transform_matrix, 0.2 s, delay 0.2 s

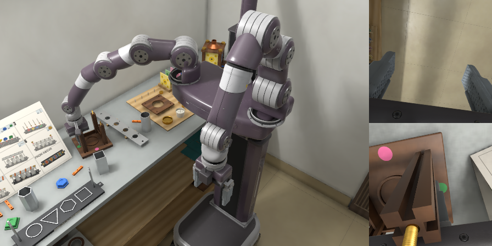R 390 -566 49, 1 1 -100, 97 -25 1, 3. L 389 208 332, 0 0 -100, 0 100 0, 94. Base. Camera 884 546 1108, -57 -51 -65, -66 75 -1
right matrix: 0.253 0.967 0.010 0.390 0.967 -0.253 0.009 -0.566 0.012 0.008 -1.000 0.049; gripper: 0.003
left matrix: -1.000 0.000 -0.002 0.389 0.000 1.000 0.002 0.208 0.002 0.002 -1.000 0.332; gripper: 0.094
base: 0.000 0.000 0.000

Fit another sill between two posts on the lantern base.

right matrix: 0.253 0.967 0.013 0.391 0.967 -0.253 0.006 -0.565 0.009 0.011 -1.000 0.040; gripper: 0.000
left matrix: -1.000 0.000 -0.003 0.389 0.000 1.000 0.002 0.208 0.003 0.002 -1.000 0.332
